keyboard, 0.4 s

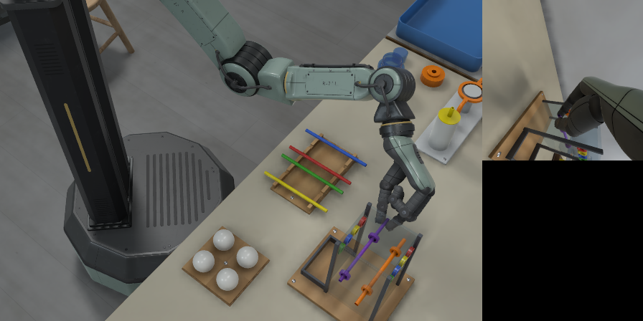R 280 1017 610, -47 70 -54, 77 1 -64, 0, tips 19 44 149, 22 67 151, 8 52 85, -13 49 76. Base. Camera 1903, -1 80 60, 100 1 0

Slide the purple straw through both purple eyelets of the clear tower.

> a10 s13
